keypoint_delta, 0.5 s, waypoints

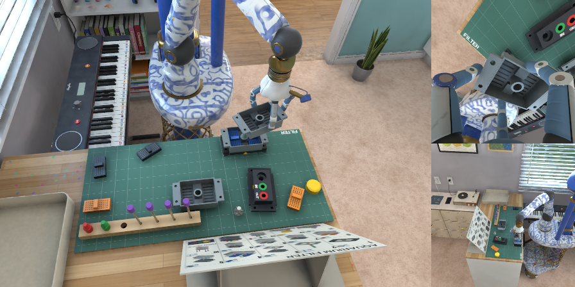R 180 690 626, 1 100 0, -91 1 -42, 88, tips 0 -48 147, 47 24 147, -49 25 147. Base. Camera 873, 2 81 59, 100 -2 0

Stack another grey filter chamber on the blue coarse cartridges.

R460506505493501466505499532t500506499i476495497m525494497 B500500500
